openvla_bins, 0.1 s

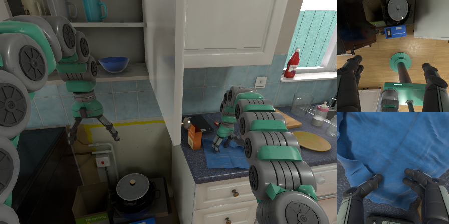R 286 191 951, -3 86 51, -85 24 -47, 45, tips 0 -31 145, 12 33 146, -12 29 147. L -255 92 610, 0 89 46, 100 -3 6, 126, tips 0 75 145, 12 -74 147, -12 -74 147. Camera 1521, 0 -89 -46

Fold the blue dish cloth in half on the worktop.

129 128 129 128 128 128 111 128 127 128 128 129 128 128 129 128 128 128 128 128 128 128 255 128 128 128 128 128 128 128 128 128
